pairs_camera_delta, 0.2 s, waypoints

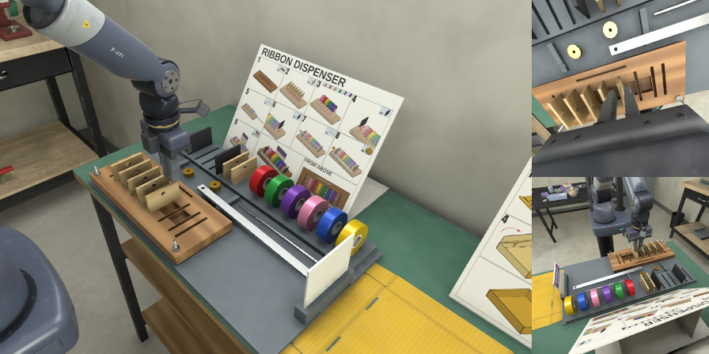R -204 -7 869, -1 79 61, 70 45 -56, 16. Base. Camera 637, 1 -79 -61

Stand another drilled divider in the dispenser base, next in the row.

position x=+40 y=-28 z=+22 rotation rx=-0.1 ry=+0.0 rz=+0.1 | base forward=+0 left=+0 turn_left=+0.0
